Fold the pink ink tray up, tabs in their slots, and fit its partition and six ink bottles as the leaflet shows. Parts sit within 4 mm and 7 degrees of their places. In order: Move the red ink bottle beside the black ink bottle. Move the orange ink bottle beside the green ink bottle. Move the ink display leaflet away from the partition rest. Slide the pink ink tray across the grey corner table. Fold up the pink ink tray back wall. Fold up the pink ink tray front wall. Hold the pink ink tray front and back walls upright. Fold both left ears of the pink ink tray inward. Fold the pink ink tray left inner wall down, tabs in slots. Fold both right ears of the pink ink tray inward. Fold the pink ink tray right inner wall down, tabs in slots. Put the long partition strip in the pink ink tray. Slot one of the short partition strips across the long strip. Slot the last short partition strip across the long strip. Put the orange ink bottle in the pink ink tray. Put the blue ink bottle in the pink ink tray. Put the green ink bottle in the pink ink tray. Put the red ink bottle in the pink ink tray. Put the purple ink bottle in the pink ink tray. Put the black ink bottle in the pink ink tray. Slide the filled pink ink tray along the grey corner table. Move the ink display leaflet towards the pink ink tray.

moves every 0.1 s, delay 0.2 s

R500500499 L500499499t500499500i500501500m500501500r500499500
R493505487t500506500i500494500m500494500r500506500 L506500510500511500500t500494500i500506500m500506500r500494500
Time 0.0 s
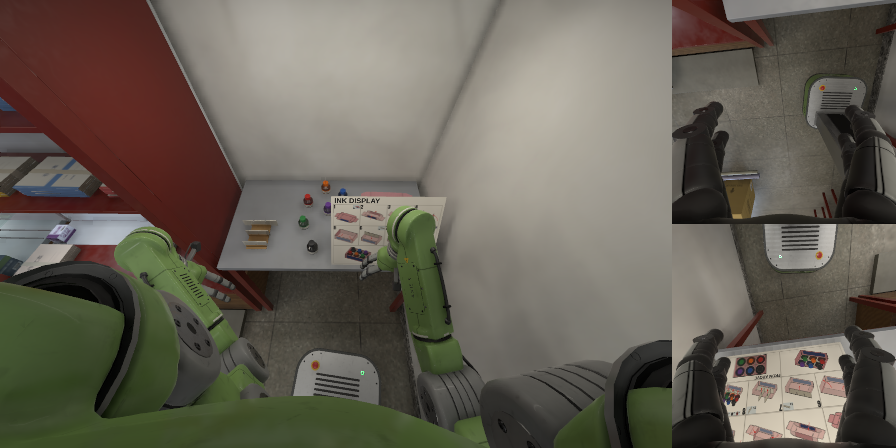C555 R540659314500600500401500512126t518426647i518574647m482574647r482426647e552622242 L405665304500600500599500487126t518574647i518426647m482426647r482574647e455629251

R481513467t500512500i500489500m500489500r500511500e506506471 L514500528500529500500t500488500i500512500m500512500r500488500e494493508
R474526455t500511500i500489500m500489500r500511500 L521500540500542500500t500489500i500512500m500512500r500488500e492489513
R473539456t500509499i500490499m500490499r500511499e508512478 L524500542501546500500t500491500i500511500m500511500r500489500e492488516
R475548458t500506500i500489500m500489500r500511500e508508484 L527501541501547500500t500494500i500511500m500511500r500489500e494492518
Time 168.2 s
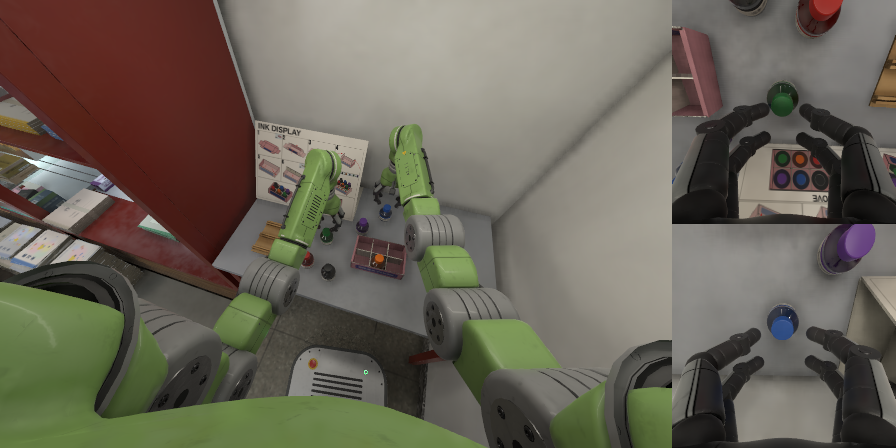C555 R551660387500600499404500526048t518468647i518532647m482532646r482468647e552600310 L493660360500600500404500526031t519524647i518476646m482477647r482523646e469614289

hold
hold
R500498497 L501499498
hold
R501499498
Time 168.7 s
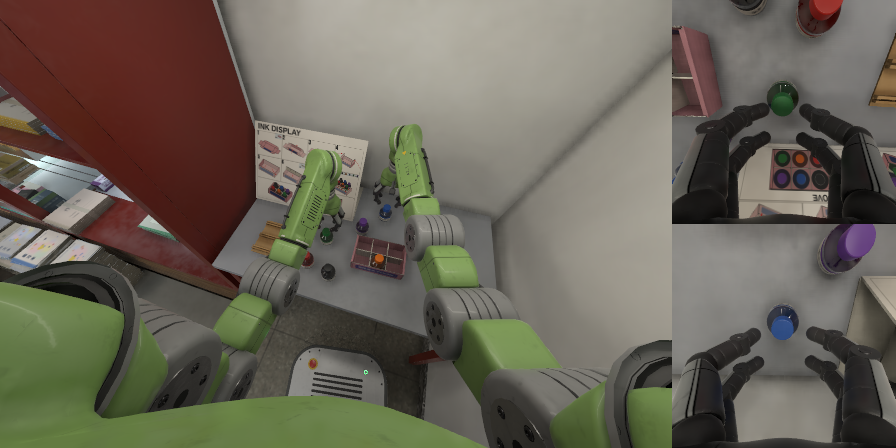C555 R550660387500600500404500526048t518468647i518532647m482532646r482468647e551600310 L494660360500600500404500526031t519524647i518476646m482477647r482523646e469614289

hold
hold
R500509500t500505500i500495500m500496500r500505499 Lt500504500i500496500m500495500r500505501
R501518501t500510500i500490500m500490500r500511499 Lt500508500i500492500m500491500r500509501
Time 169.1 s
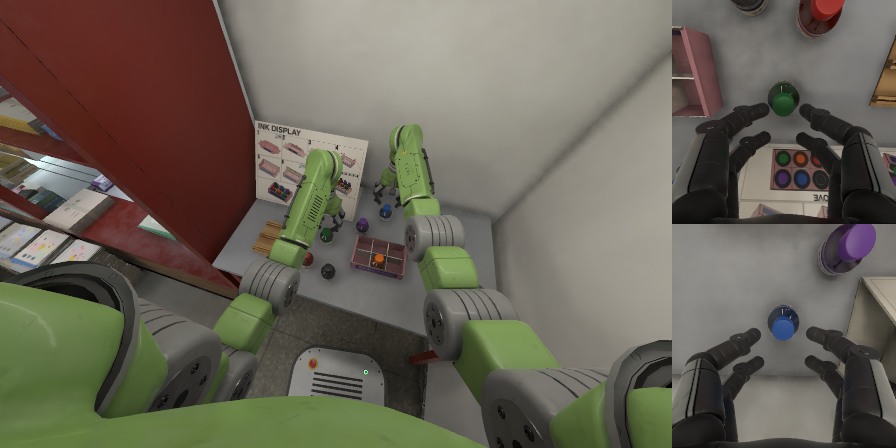C555 R551660387500600500404500526048t518468647i518532647m482532646r482468647e552601309 L494659360500600500404500526031t519524647i518476646m482477647r482523646e469614288

R501517501t500512500i500488500m500488500r500513500 Li500492500r500509500
R501509500501500500500t500512500i500488500m500488500r500512500
Rt500505500i500495500m500490500r500506500
Rt500499500m500495500r500505500 Lr500501500
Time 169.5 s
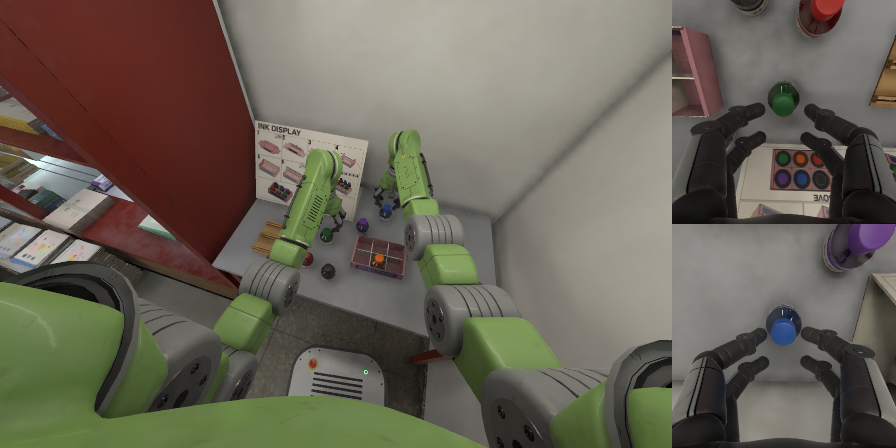C555 R551665387500600499404500526032t518477647i518524647m482525646r482476646e552601310 L494659360500600500404500526044t519530647i518470646m482470647r482529647e469614288

Rt500502499i500497499m500499500r500501500 L500499499
Rt500507498i500491497m500495498r500507498
Rt500513496i500485495m500489496r500512495
Rt500514495i500482493m500486494r500515493
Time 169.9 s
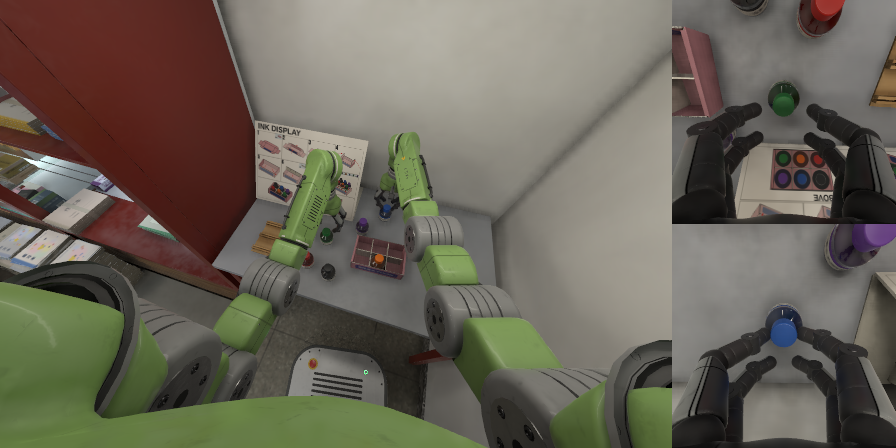C555 R551666388500600500404500526025t518479647i518521647m482516646r482483647e552602310 L494659360500600500404500526048t519532647i518468646m482468647r482532646e469614289

Ri500482493r500511495
Rt500513495i500481493r500506498
R500495499
R500490499
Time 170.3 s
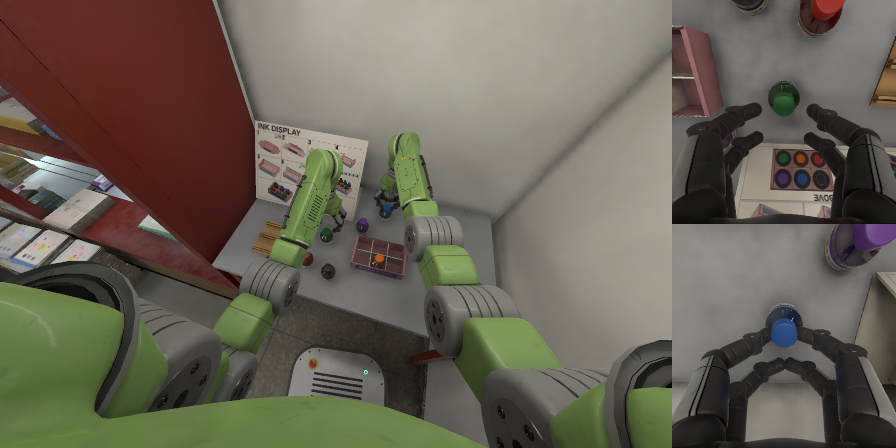C555 R551666387500600500404500526022t518482647i518520647m482507642r482494642e552602310 L494659360500600500404500526048t519532647i518468646m482468647r482532646e469614289

R500477499
R499467494
R492465477
R486472456
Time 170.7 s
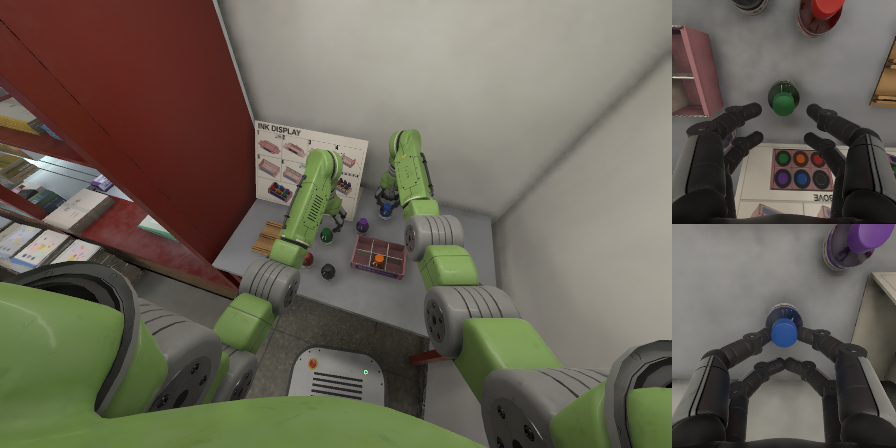C555 R551662387500600500404500526022t518482647i518520647m482507642r482494642e552601310 L494659360500600500404500526048t519532647i518468646m482468647r482532646e469614288

R482481442
R482488438499499500500
R485498437
R488506440
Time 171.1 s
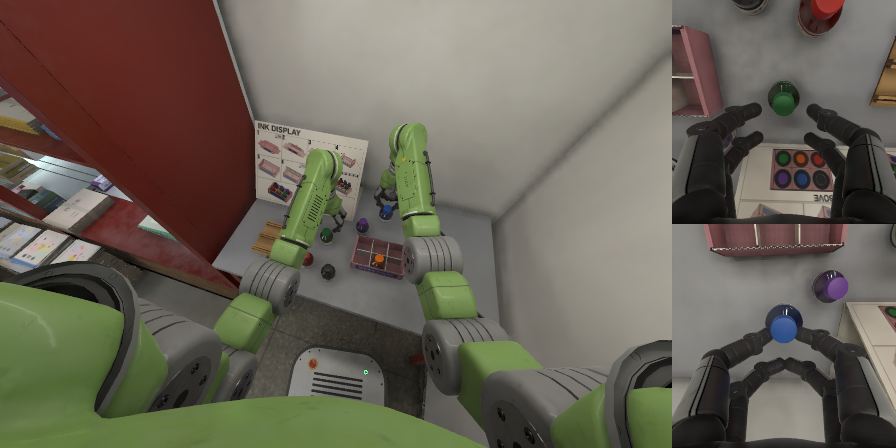C555 R547651373500600502404500526020t518482647i518519646m482507642r482494642e550607297 L494659360500600500404500526048t519532647i518468646m482468647r482532646e469614288

R493509455
R497507473
R499504488
hold
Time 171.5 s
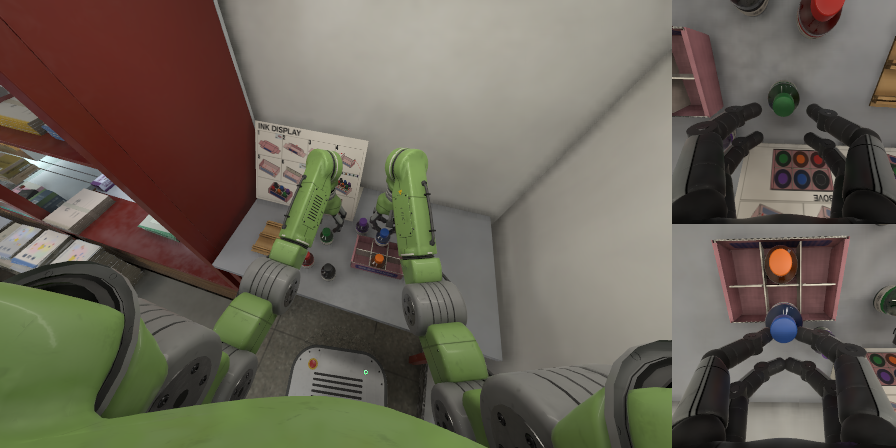C555 R542652351500600502403500526020t518482647i518519646m482507642r482494642e549615277 L494659360500600500404500526048t519532647i518468646m482468647r482532646e469614289

hold
hold
R499502499
R498506499499501500500
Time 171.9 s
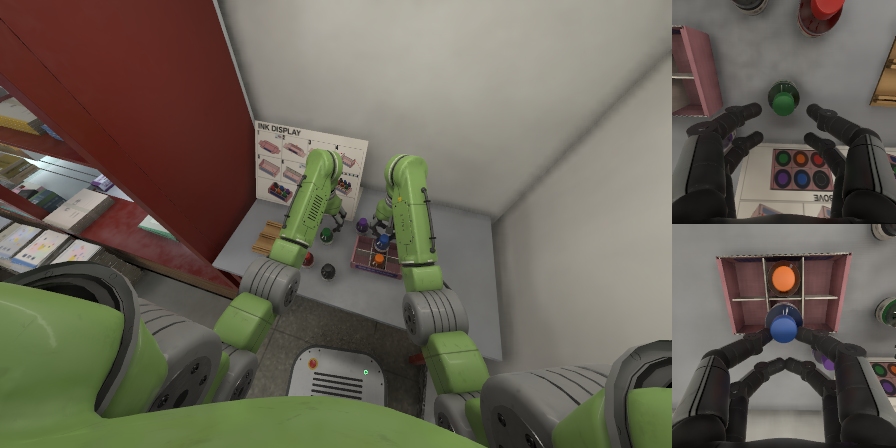C555 R542653348500600500403500526020t518482647i518519646m482507642r482494642e549616275 L494660360500600500404500526048t519532647i518468646m482468647r482532646e469614289

R498511499e500504500
R499515499e500505497
R499520499
R499522499
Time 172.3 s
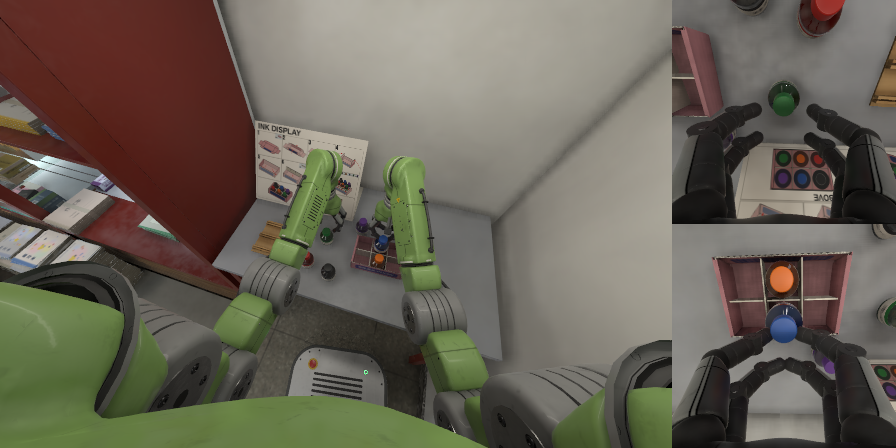C555 R541656348500600499404500526020t518482647i518519646m482507642r482494642e549617275 L494659360500600500404500526048t519532647i518468646m482468647r482532646e469614289

R500518499501500500500
R500511499
hold
R500501499
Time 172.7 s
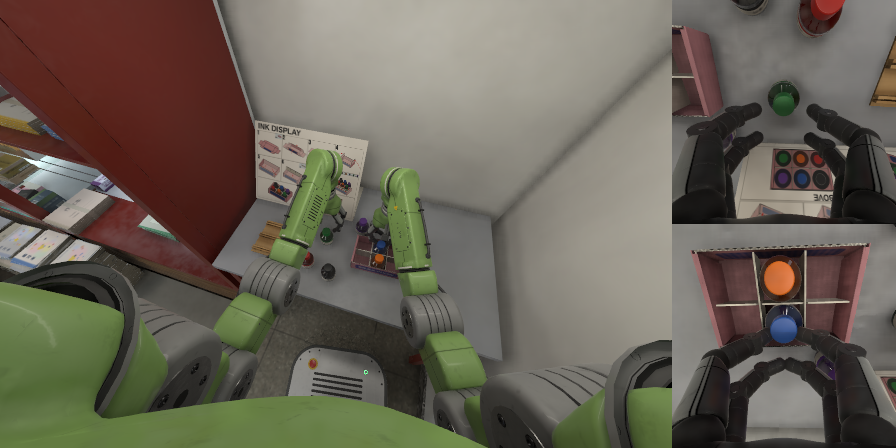C555 R541664348500600499404501526020t518482647i518519646m482507642r482494642e549621274 L494659360500600500404500526048t519532647i518468646m482468647r482532646e469614289

hold
hold
hold
Rt500509497i500487496m500496499r500503499 L501509500t500496500i500503500m500503500r500497500
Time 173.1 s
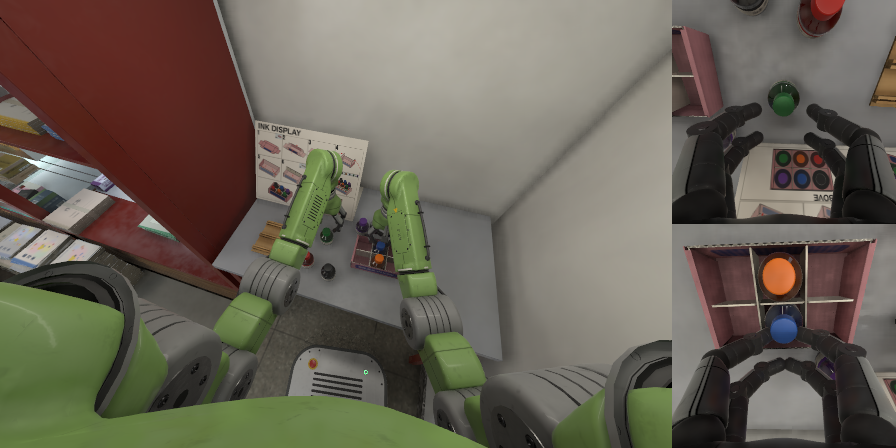C555 R541665348500600500404500526020t518482646i518519646m482507642r482494642e549622274 L494659360500600500404500526048t519532647i518468646m482468647r482532646e469614289

R500499498t500503499i500495499m500499500r500501500 L501518501t500491500i500508500m500509500r500492500
R500495498t500499500i500501500m500501500r500499500 L501518501t500487500i500512500m500512500r500488500
R500489499t500499500i500501500r500499500 L500510500t500487500i500512500m500512500r500488500
R500479499t500498500i500502500m500502500r500498500 Lt500494500i500511500m500511500r500489500
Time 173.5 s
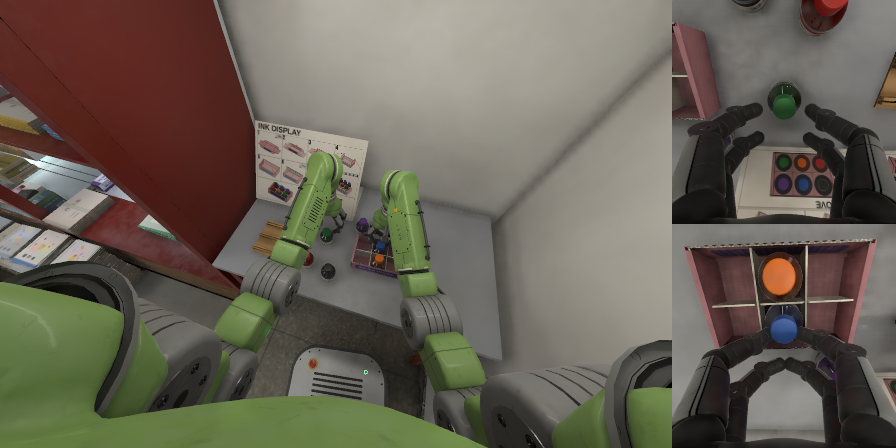C555 R541665348500600500404500526021t518482647i518519647m482507643r482494643e549622274 L494663360500600500404500526041t519528647i518470646m482471647r482530647e469616289

R500471498t500498500i500502500m500502500r500497500 Lt500500499i500501500m500506500r500495500
R502471495t500495500i500504500m500509502r500490502 Lt500498499i500502500m500502500
R507474493t500497500i500502500m500511503r500488503 L500500499t500492498i500507498m500505498r500495498
R524474496m500511503r500488503 Lt500487496i500514495m500511495r500489495
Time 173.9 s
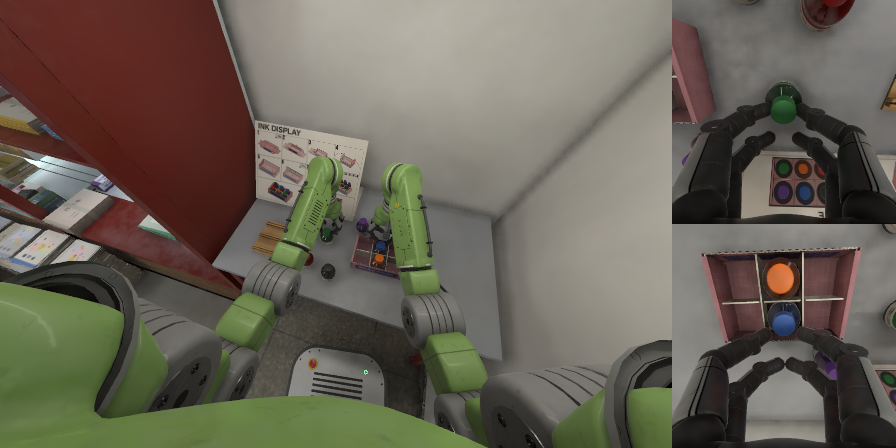C555 R541658348500600500404500526025t518480647i518521647m482509643r482492643e549618274 L494666361500600500404500526025t519520647i518479647m482484647r482517647e469617289

R542472502m500508502r500492502 Lt500485495i500519493m500515494r500485494
R555480507r500495501 Lm500511495r500489496
R560490509 Li500520493
R562501506e522486507 L500496499e500501501
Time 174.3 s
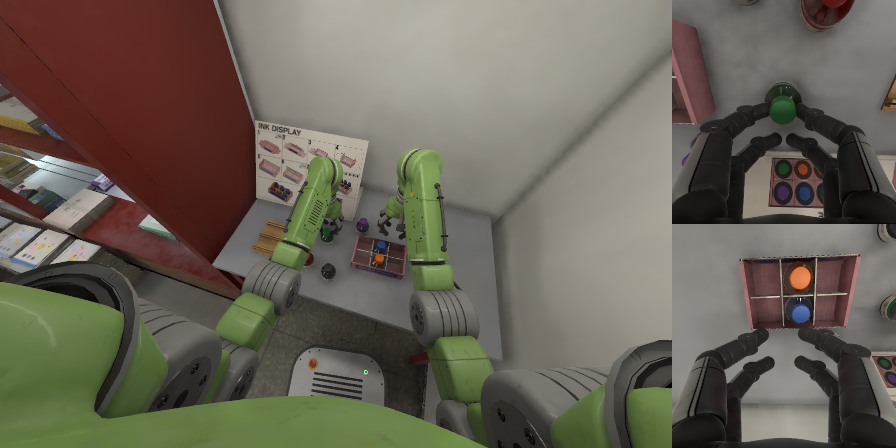C555 R550647347500600500404500526030t518477647i518523647m482521646r482480646e552610274 L494666361500600500404500526022t519517647i518479647m482493643r482508643e469617289

R561508499m500501500r500499500 L500490499
R557516489 L500477499
R552521481 L503467497
R537518481 L521466491
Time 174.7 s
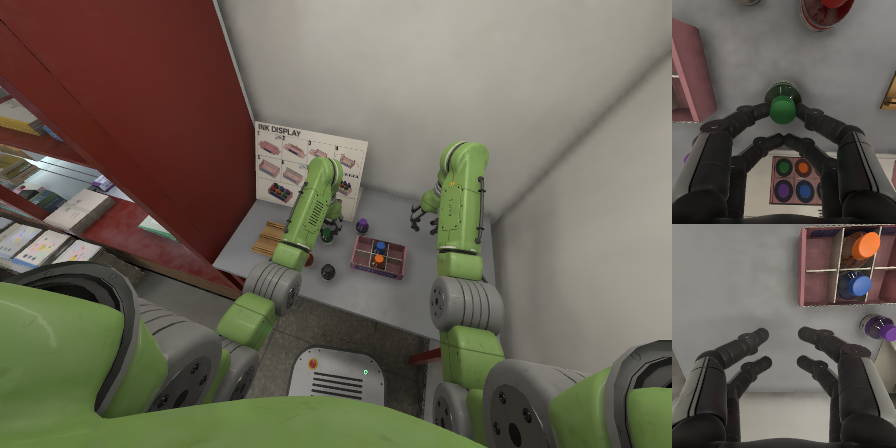C555 R575647349499600499404500526030t518477647i518523647m482523646r482477646e561606277 L494665360500600500404500526022t519517647i518479647m482494643r482507643e469618289

R521512485 L541472483
R508505492 L554476479
L556477479
L556480479
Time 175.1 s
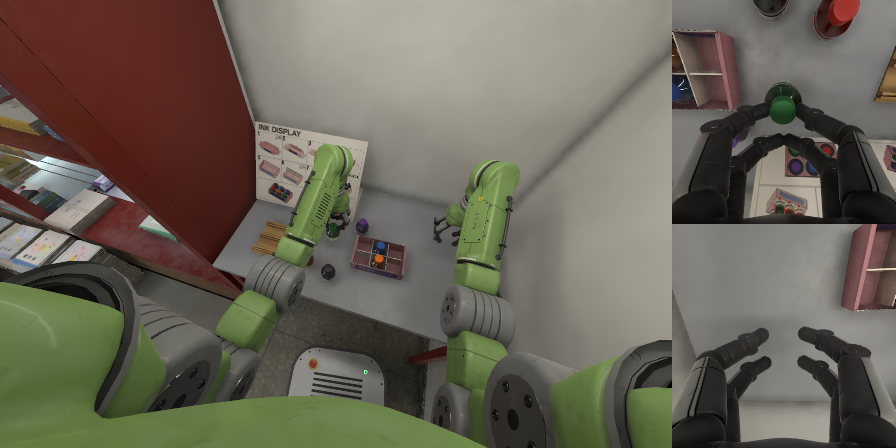C555 R591654343500600500404500526030t518477647i518523647m482523646r482477646e566610273 L503653357500600500404500526022t519517647i518479647m482494643r482506643e472612290

L555483478
L554489475
L553496471
L548509466
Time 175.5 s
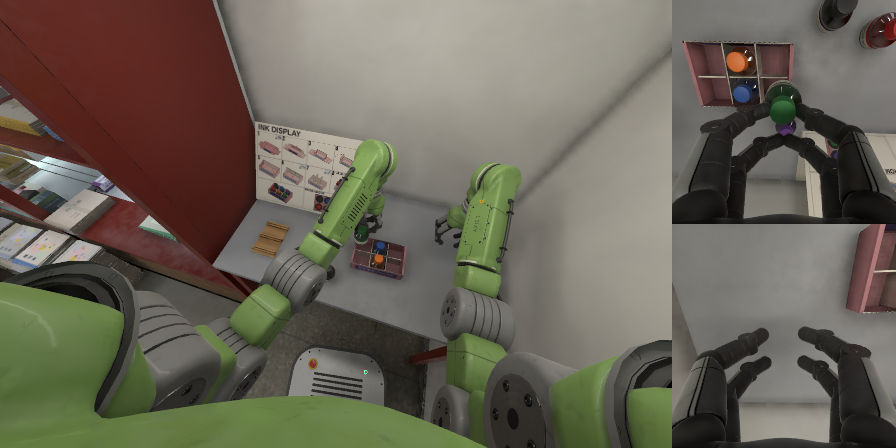C555 R592655343500600500404500526030t518477647i518523647m482523646r482477646e565611272 L526645349499600500404499526022t519517647i518479647m482494643r482506643e483607289

L540520464
L525523469
L513519478
L504511488
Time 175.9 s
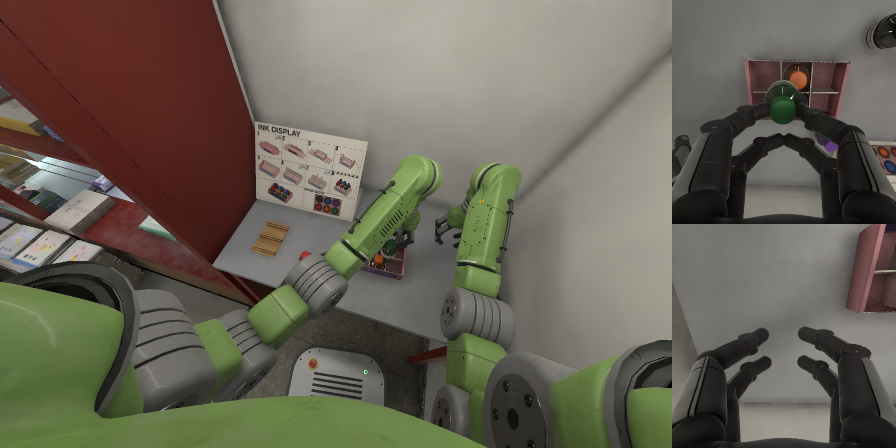C555 R592655343500600500404500526030t518477647i518523647m482523646r482477646e565611272 L546649336499600500404499526022t519517647i518479647m482494643r482506643e493609286

L500504495500500499500
hold
hold
hold
